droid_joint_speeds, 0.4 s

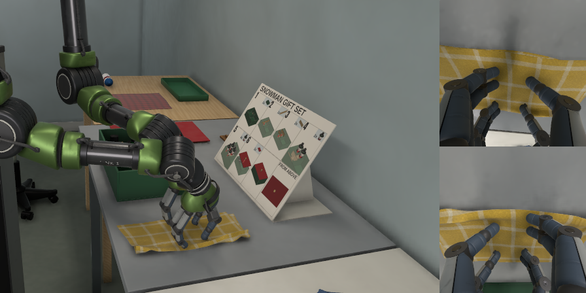R joints -21 9 78 25 -55 149, 520 1 18, -10 7 -99, -70 -71 2, 41, tips 0 -30 145, 12 29 146, -12 29 146. L joints -28 -2 91 -34 -69 -106, 474 63 18, 5 -11 -99, 80 60 -3, 41, tips 0 29 145, 12 -29 146, -12 -29 146. Torso joints 698. Base. Camera 785 -926 636, -22 90 -37, 96 26 8

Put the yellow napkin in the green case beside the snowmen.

[0.00, 0.01, -0.01, 0.00, 0.00, 0.00, 0.74, 0.000, 0.008, 0.000, 0.000, -0.011, 0.001, 0.000, -0.013, 0.000, 0.00, 0.01, -0.01, 0.00, 0.00, 0.00, 0.73, 0.000, -0.008, 0.000, 0.000, 0.010, 0.000, 0.000, 0.010, 0.000, -0.001, 0.000, 0.000, 0.000]
